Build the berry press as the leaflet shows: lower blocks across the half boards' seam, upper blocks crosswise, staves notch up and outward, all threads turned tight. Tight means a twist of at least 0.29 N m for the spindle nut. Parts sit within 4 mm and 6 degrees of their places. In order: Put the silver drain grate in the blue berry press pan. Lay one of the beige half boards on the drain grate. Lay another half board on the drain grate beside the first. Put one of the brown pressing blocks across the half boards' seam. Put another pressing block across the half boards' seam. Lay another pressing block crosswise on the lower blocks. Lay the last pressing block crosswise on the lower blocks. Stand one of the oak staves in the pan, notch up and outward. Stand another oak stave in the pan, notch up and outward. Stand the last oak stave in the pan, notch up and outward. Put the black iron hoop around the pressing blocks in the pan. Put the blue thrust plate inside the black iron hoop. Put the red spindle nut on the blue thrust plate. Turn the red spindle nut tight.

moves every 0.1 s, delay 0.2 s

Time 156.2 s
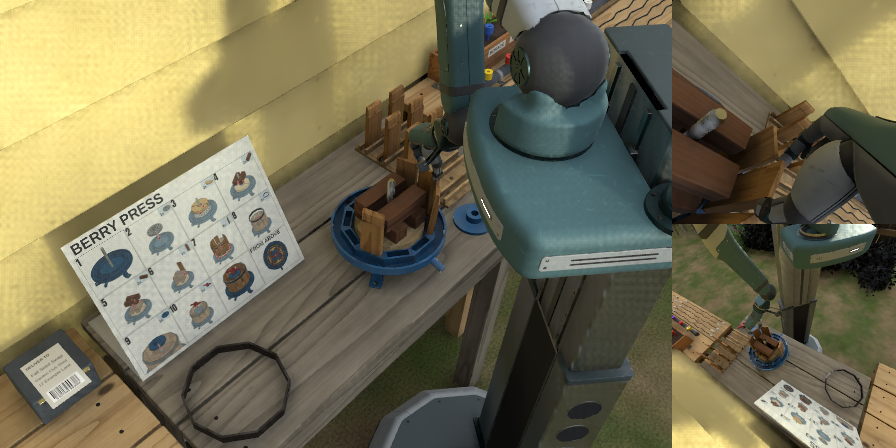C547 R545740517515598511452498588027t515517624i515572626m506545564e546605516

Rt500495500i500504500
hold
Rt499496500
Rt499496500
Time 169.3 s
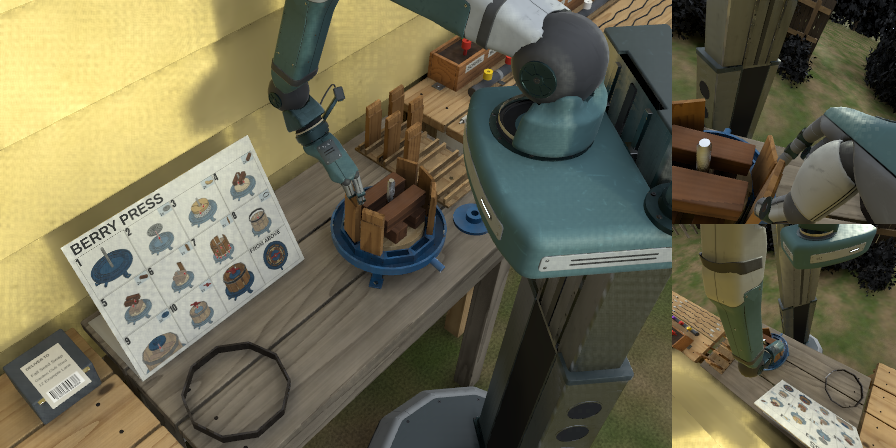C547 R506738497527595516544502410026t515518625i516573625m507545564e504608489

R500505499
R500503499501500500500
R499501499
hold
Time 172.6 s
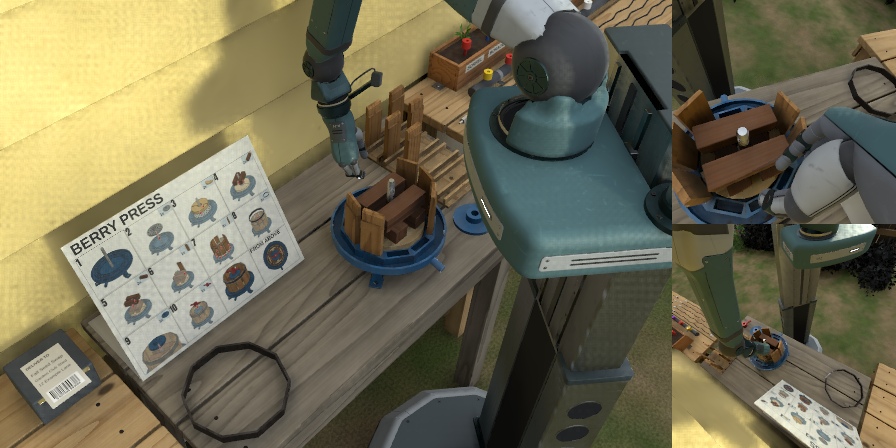C547 R512737519538585537478548415005t516532623i517561623m507544573e517598499

R509505537517533508500t499490503i498510503m500500502
R510505537517533509500
R510506537516533510500i499508502
R511506537516532511500
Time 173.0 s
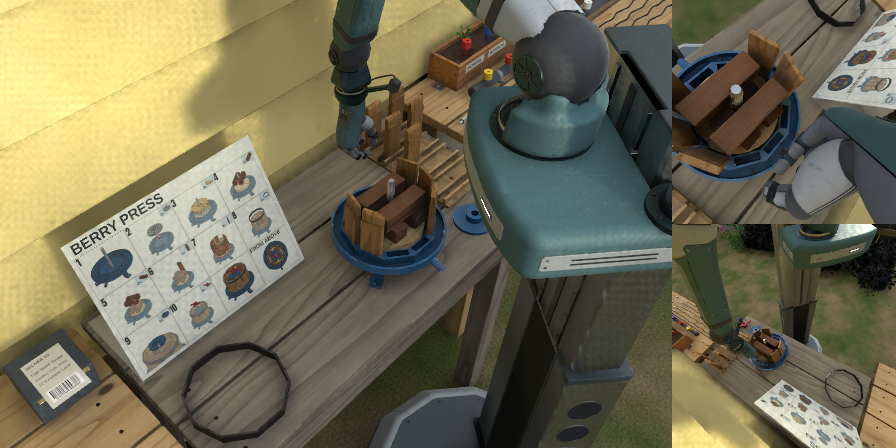C547 R517739535547580537438560449010t515530624i515565625m506544574e525598505

R511505538516532513500
R511505538516532514500t500499500
R511505538515532515500
R512506538514531516500
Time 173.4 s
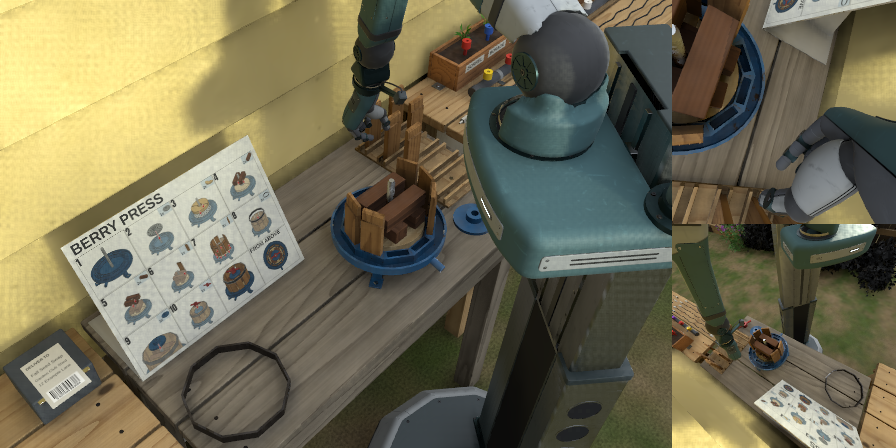C547 R522741552549581531414550505014t515526624i515568625m506544574e532600510

R513507538514530517500
R514509538515529519500
R515511535514528519500
R515512532513525519500
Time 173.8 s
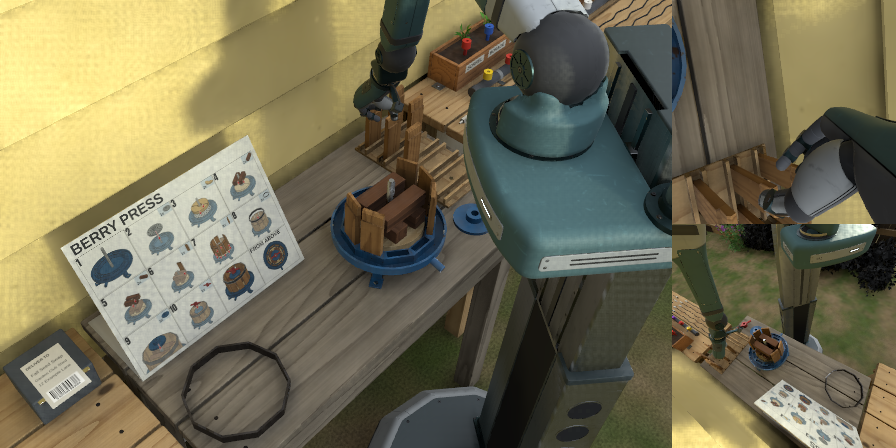C547 R526744566542586528415527545015t515526624i515568625m506544574e540606514

R511510523510518514500
R507507514507511509500
R504504506504505505500
hold
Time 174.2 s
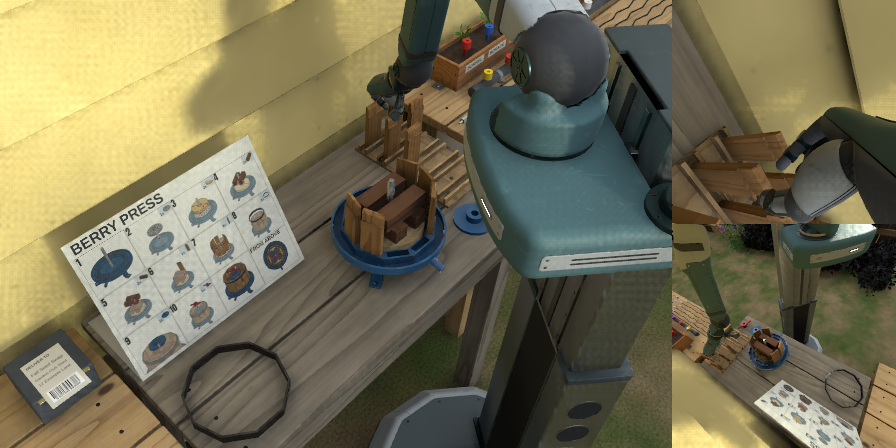C547 R531748577531590530428502570015t515526624i515568625m506544574e545615517

R500501500500500500500
hold
R500500500
R500501500t500506500i500495500
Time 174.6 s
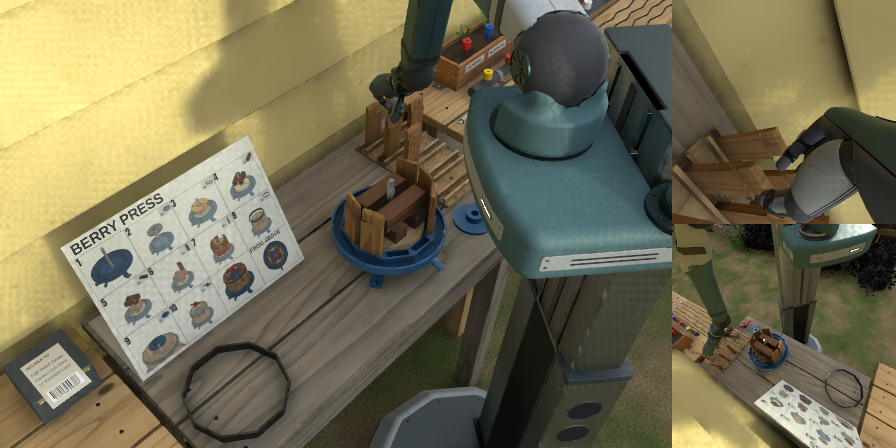C547 R531749577530590530429500571015t515526624i515568625m506544574e545616517

R500507500
R499514499t500505500i500495500
R499517499t500505500i500495500
R500516500t500504500i500495500
R500510500t500505500i501495500
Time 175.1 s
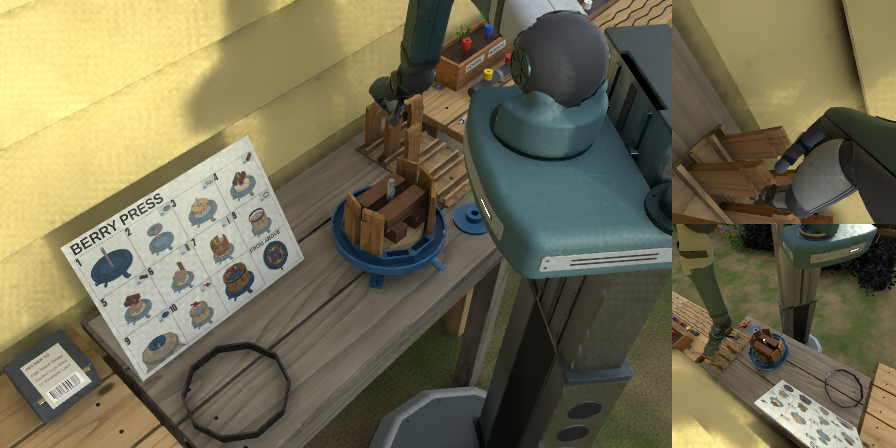C547 R531753577530590530429500571006t515532625i515562625m506544574e545620517

Rt500505500i501495500
Rt500505500i501495500
Rt500502499i500497499
Rt501504498i501495498m500500497
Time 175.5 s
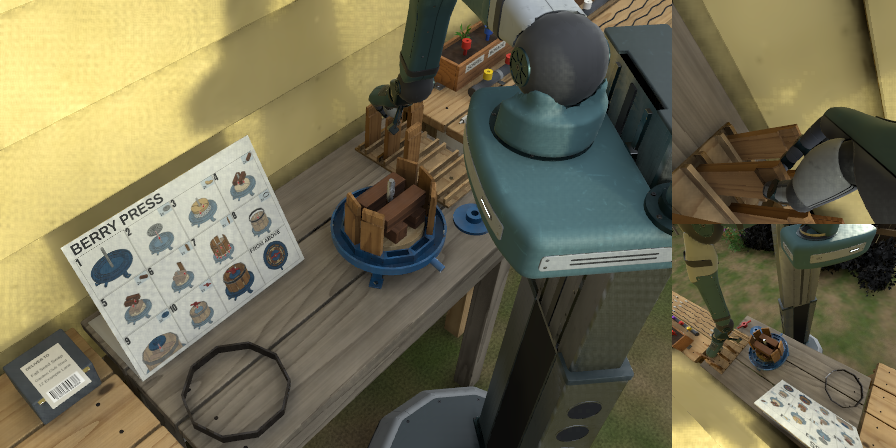C547 R531756577530590531429500571000t515536625i516558626m506544574e545623517

R500501500
R500499500t501507498i501494498m500500497
R500491500t500506499i500494499m500500497
R500482500i500495499
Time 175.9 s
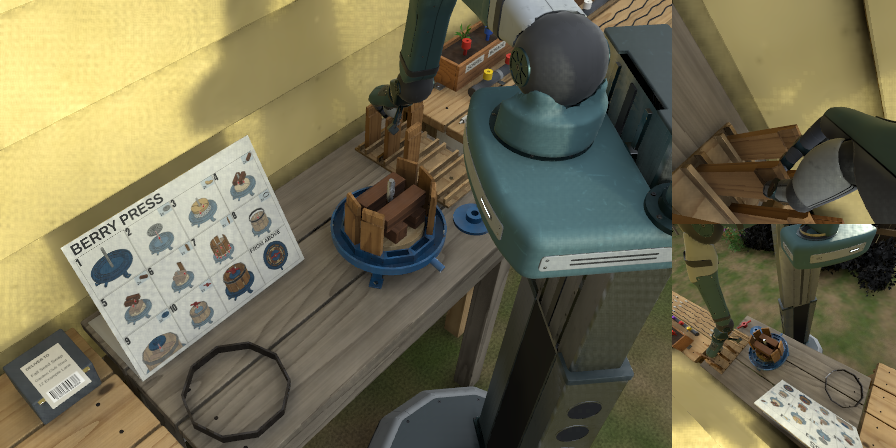C547 R531756577530590531429500571000t515536624i516557626m506544571e545623517

R498473499498503502500
R496468497495506505500
R492468495490513510500t501505499
R489473492485520515500
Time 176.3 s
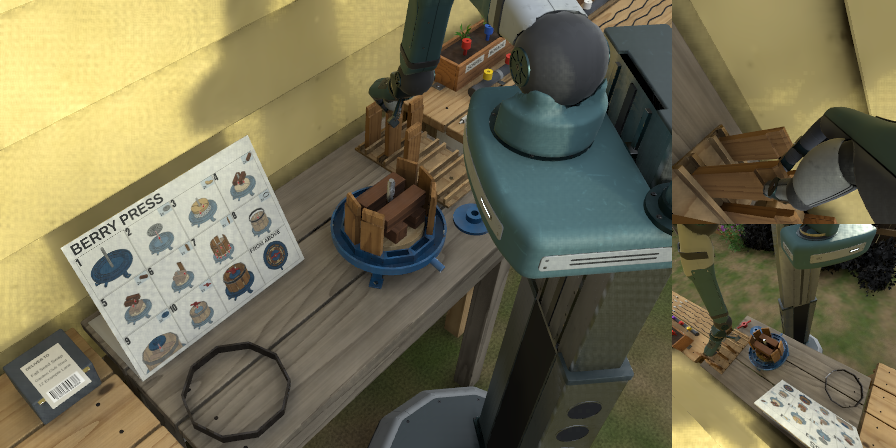C547 R530746576528592527432500573000t515537625i516557626m506544569e545613517

R487481490483525517500m500500501
R486487489482527516500
R487492489481529515500
R489495488482530513500
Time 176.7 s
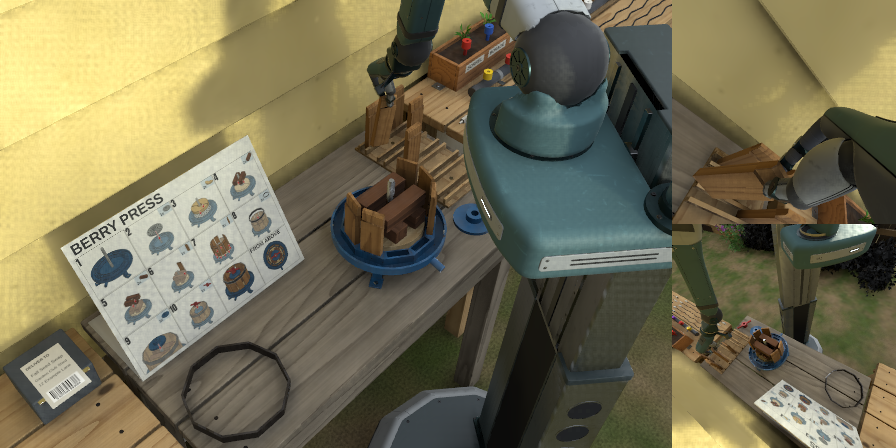C547 R525739572513599502455504589000t515537625i516557626m506544569e544603515

R491497486482530512500
R492498485483531510500
R493499484483532508500
R494499484483532506500
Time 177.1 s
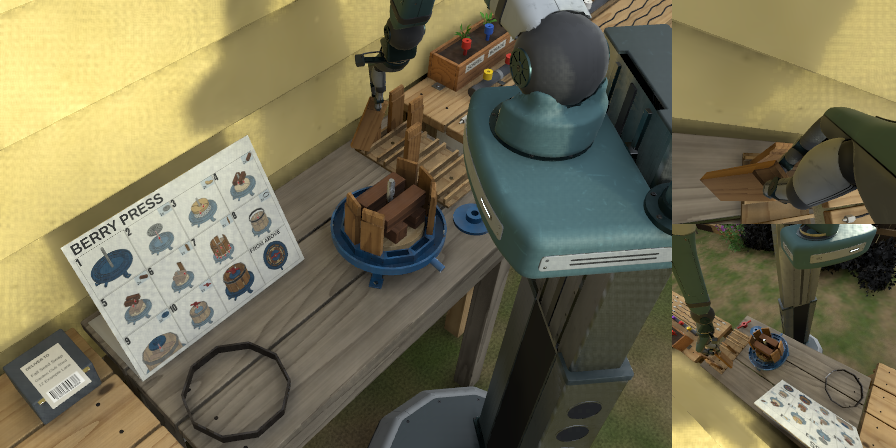C547 R519736565487595473499527596000t515537625i516557626m506544570e542600514

R495499483483533505500
R496500482484533503500
R496500482484533501500
R495500481484534499500
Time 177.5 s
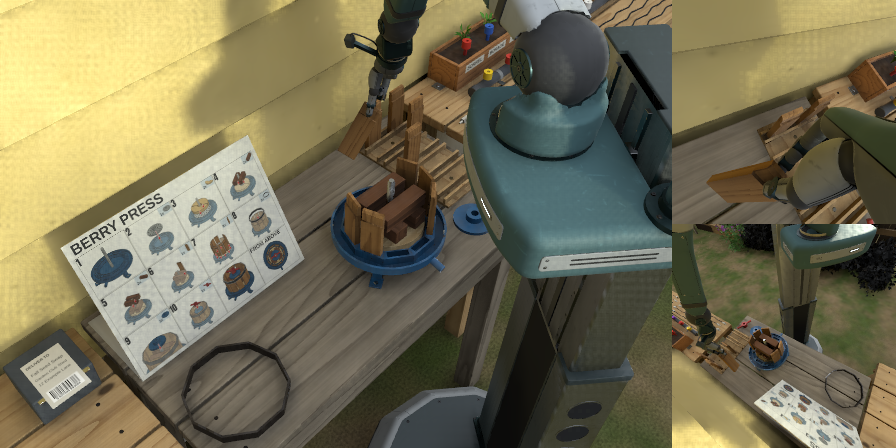C547 R517736558466587463533547582000t515536625i516557626m506544570e541599513

R495500481485534497500
R495500480486534495500
R495500479486533493500
R494500478487533490500
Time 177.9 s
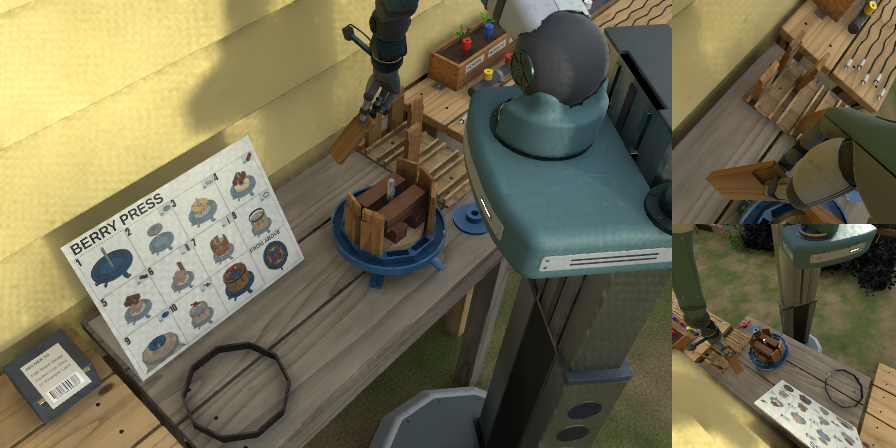C547 R514736549449580467569561539000t515536625i516557626m506544570e538599512

R493499479488533488500
R493499479489532486500
R493499478490531484500
R492499478491531481500
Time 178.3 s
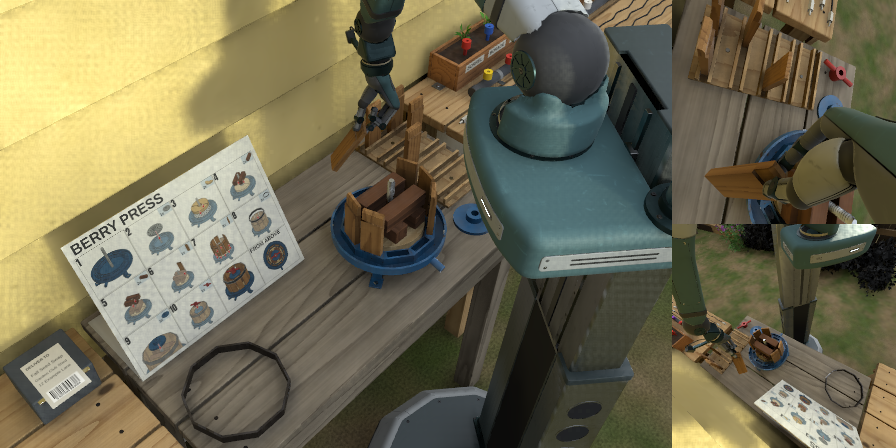C547 R511736542448582476585553497000t515536625i516557626m506544570e532601510

R492499479493530479500
R492499479494528477500
R492499480496525477500
R493499483498521479500
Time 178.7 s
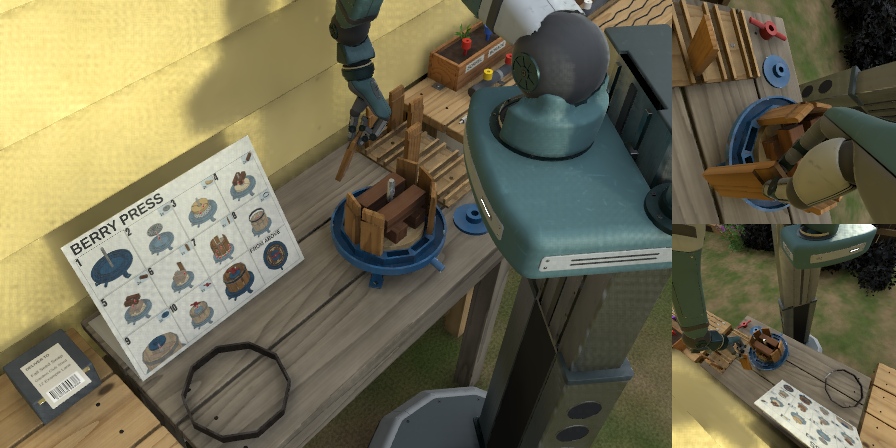C547 R508736532468594487583522449000t515536625i516557626m506544570e525606507

R495499488499515484500
R497500493499509489500
R499500497500505495500
R501500499500502498500
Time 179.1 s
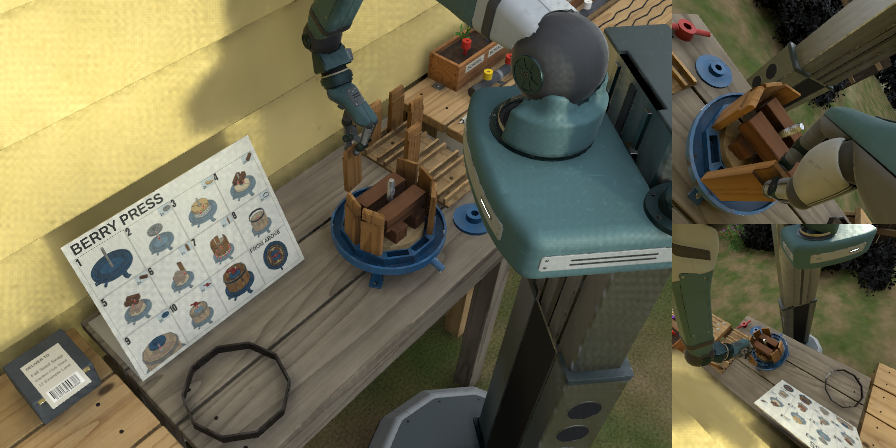C547 R506735526487599490573503432000t515536625i516557626m506544570e519612505

hold
hold
R500490501t500507498i501494498
R501478499t500509497i502492497m500500498
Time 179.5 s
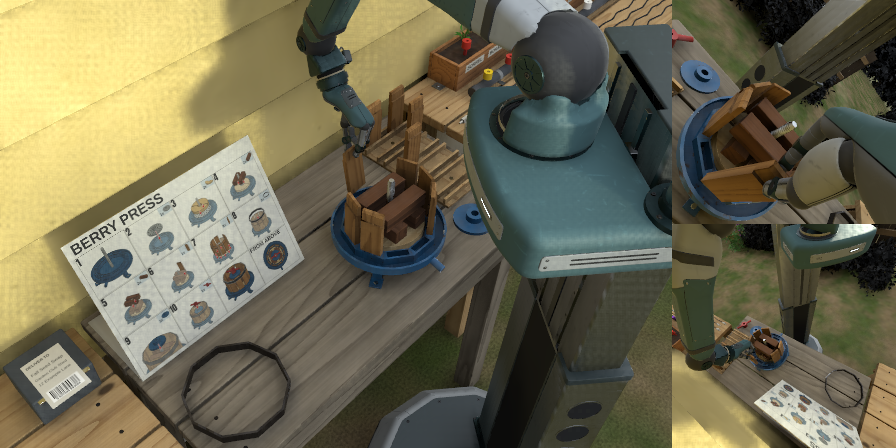C547 R507736526490599490571500430000t515536625i516557626m506544570e519612505

R507463489m500500497
R514453479m500500497
R519446472m500500497
R520447470
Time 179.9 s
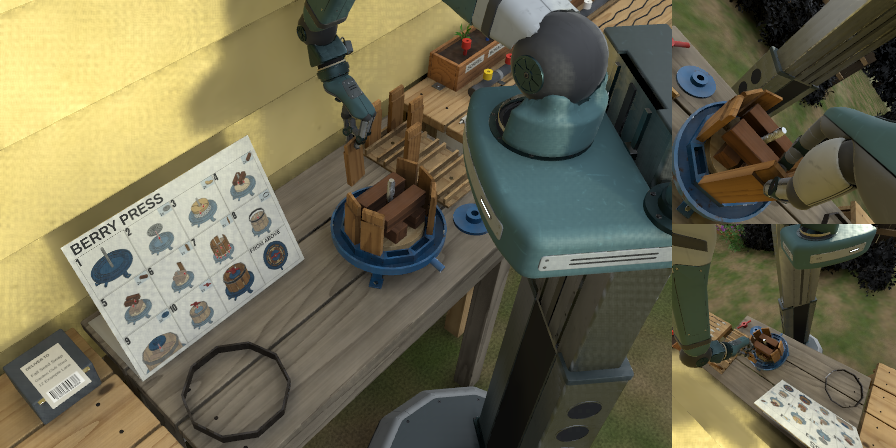C547 R509722522490599490571501430000t515537625i517557626m506544567e521597502

R516458476
R511472484
R505487492
hold
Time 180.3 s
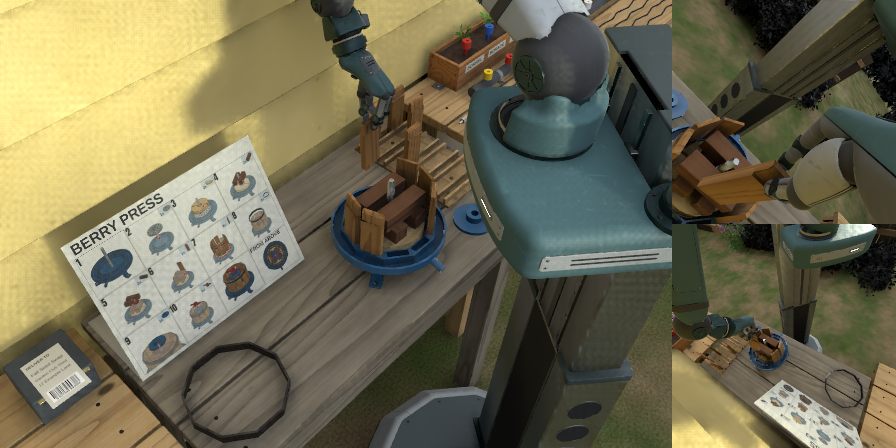C547 R516704512490599491571501430000t515537625i517557626m506544565e526578495

hold
R500499500
B501500500
B509500500
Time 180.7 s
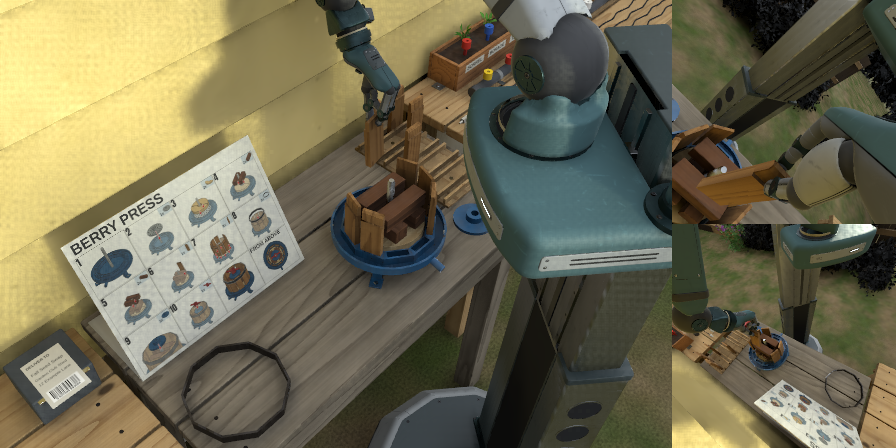C547 R516704511490599490571500430000t515537625i517557626m506544565e526577494

B523500500
B533500495
B531499487
Rt502508498m500501499 B518499487
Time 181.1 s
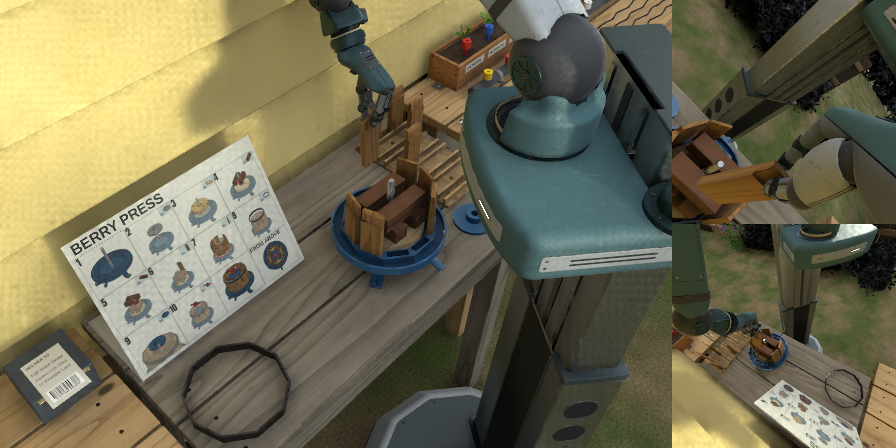C547 R510703509490599490573500431000t515537625i517557626m506544565e517577492

hold
hold
hold
hold
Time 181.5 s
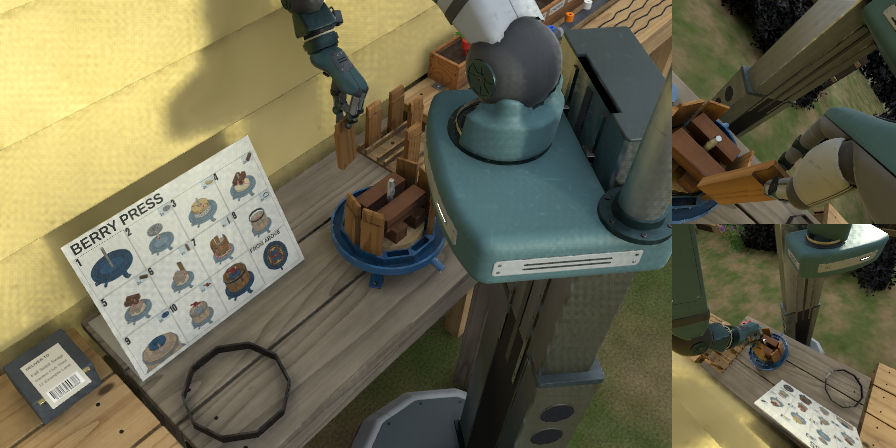C547 R505703511490599490571500429000t515537625i517557626m506545564e514577493

R496501499
hold
hold
hold
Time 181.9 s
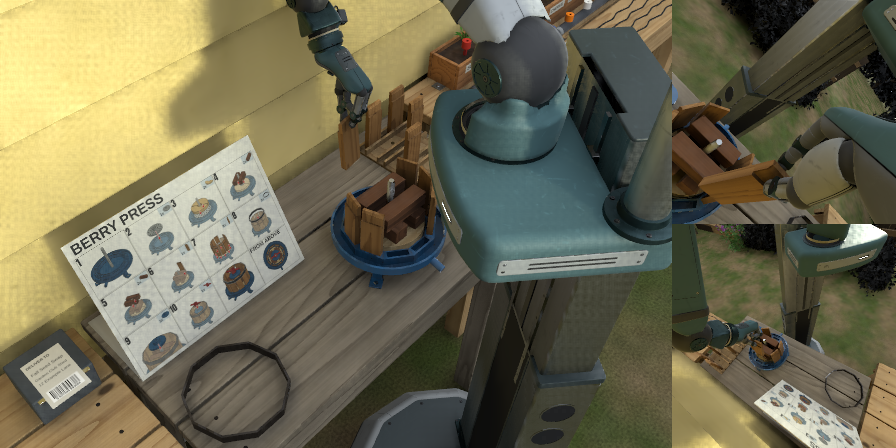C547 R504704510490599490571500430000t515537625i517557626m506545564e514577493

hold
hold
R501507504 B500500500
R502516509499500501500t502507498i500493498m500499501
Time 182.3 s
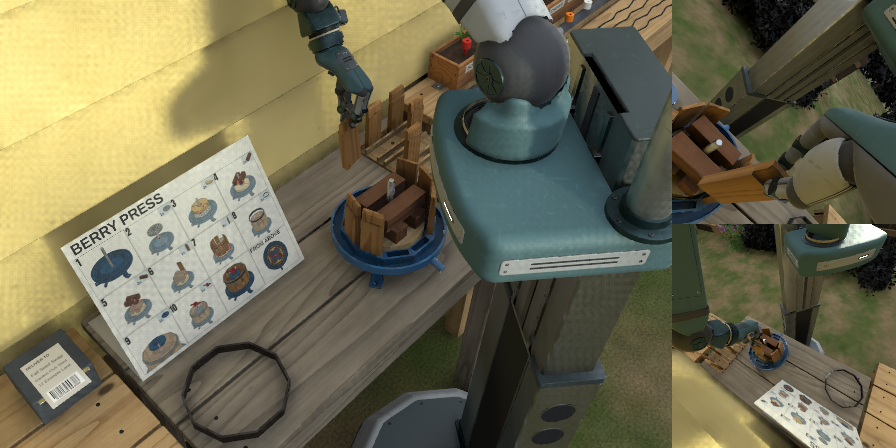C547 R504703510490599490571500430000t515537625i517557626m506545564e514577493

R503530517498500502500t502506498i500494498
R503542523498500503500m500499502
R504549526498501503500i501495499m500500502
R504547525499501503500t500505499m500500502
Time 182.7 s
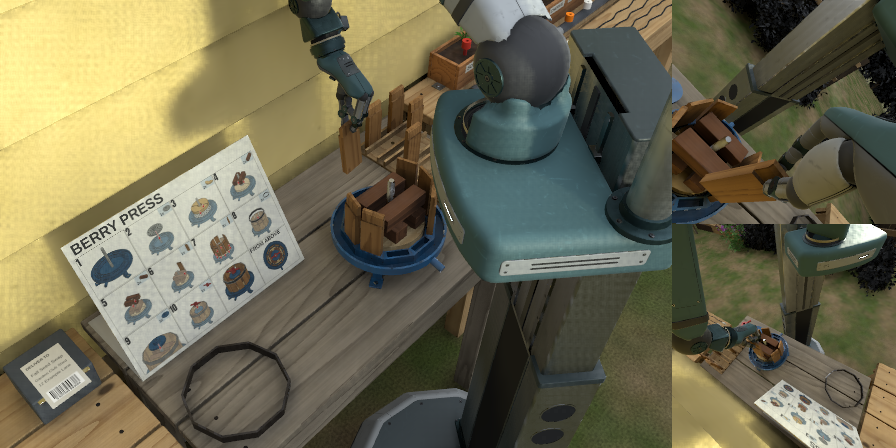C547 R505715516488598487571500430000t516537625i516557626m507544566e514588500

R504539520499500503500m500500502
R502530515m500500502
R501520511500500502500i500495498
R500513508m500500501
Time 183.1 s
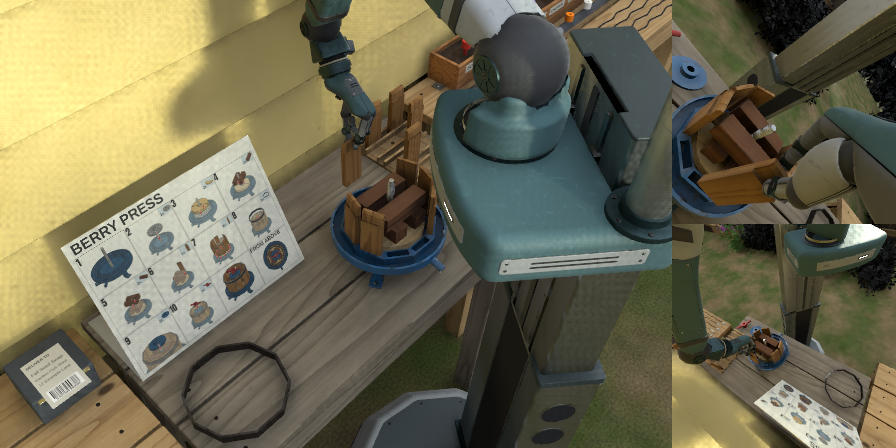C547 R506730524484598485571500429000t516537625i516557626m507544568e515606507

R500507504
Rm500500501
hold
hold
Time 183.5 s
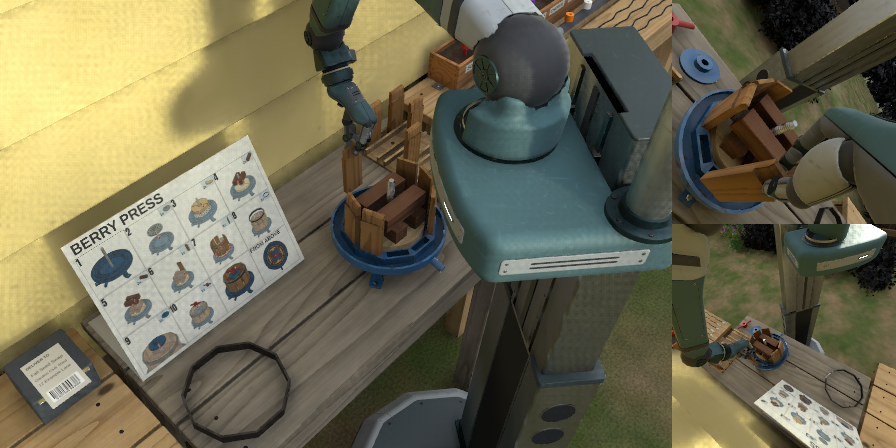C547 R506736527483597485571501429000t516537625i516557626m507544569e516610508

R504501495500499501500t500508498i501492498m500500499
R507503491499497502500t500509497m500500498
R510504489498497503500i502491497m500500497
R510504489498497503500t501508497m500500497
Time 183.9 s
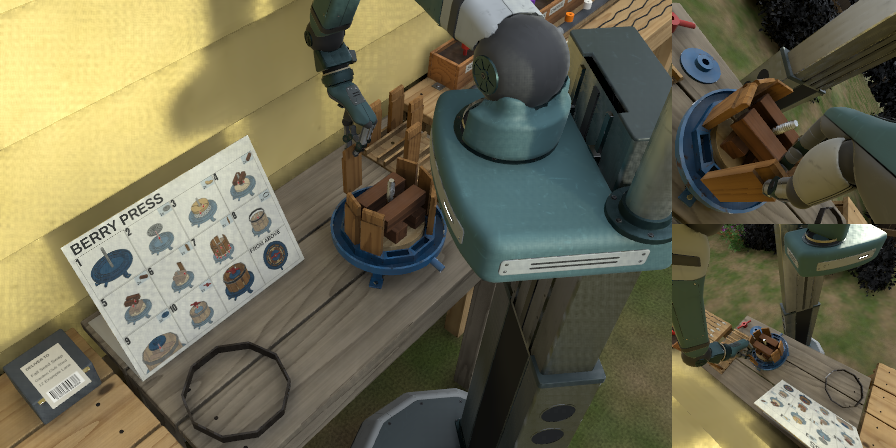C547 R507736526482597485571502430000t516537625i516557626m507544569e516609508

R507506492499498502500i501491497m500500497
R502508496
hold
hold
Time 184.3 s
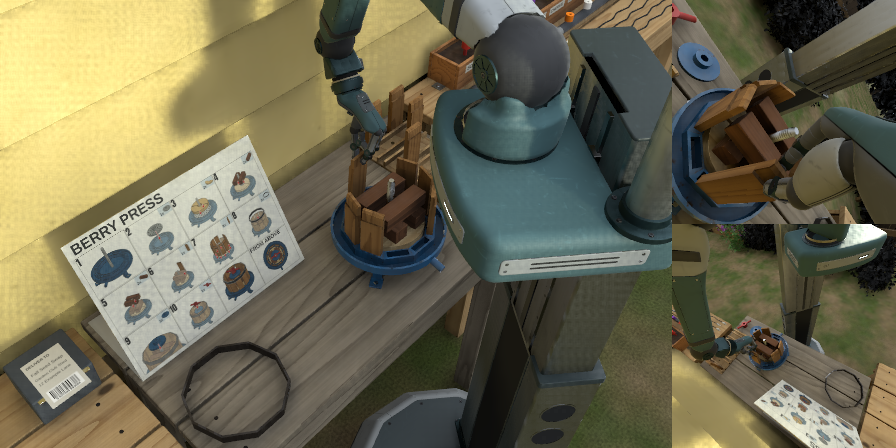C547 R511738522479596482574503432000t516537625i516557626m507544566e517609509

hold
hold
R502500499
R503500498
